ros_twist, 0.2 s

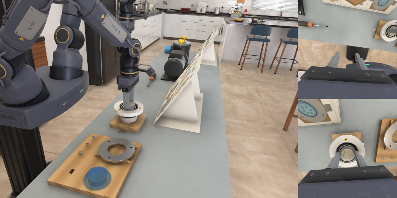R 430 -24 96, 0 0 -100, -5 -100 0, 48. L 339 237 262, 0 0 -100, 0 -100 0, 50. Base. Camera 649 -769 486, -16 89 -43, 98 20 5

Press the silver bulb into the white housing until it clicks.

right_twist: {linear: {x: -0.002, y: -0.005, z: -0.035}, angular: {x: 0.00, y: 0.00, z: 0.00}}
right_gripper: {position: 0.038}
left_twist: {linear: {x: -0.002, y: 0.000, z: 0.001}, angular: {x: 0.00, y: 0.00, z: 0.00}}
left_gripper: {position: 0.050}
cmd_vel: {linear: {x: 0.000, y: 0.000}, angular: {z: 0.00}}
